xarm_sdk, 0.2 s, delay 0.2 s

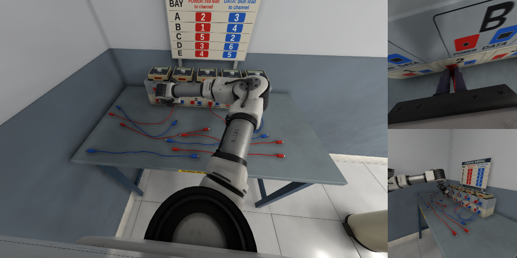R 867 182 44, 65 0 -76, 1 -100 1, 12. Base. Head 5 50. Camera 247 7 543, 64 6 -77, 9 -100 0
arm.set_servo_cartesian([867.2, 182.4, 44.1, 179.5, -40.2, 0.8])
arm.set_gripper_position(92)
base.move(0.0, 0.0, 0.0)
head.move(5.0, 49.9)

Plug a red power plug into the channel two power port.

arm.set_servo_cartesian([866.3, 182.3, 44.0, 179.6, -40.2, 0.8])
arm.set_gripper_position(216)
base.move(-0.2, -0.1, 0.0)
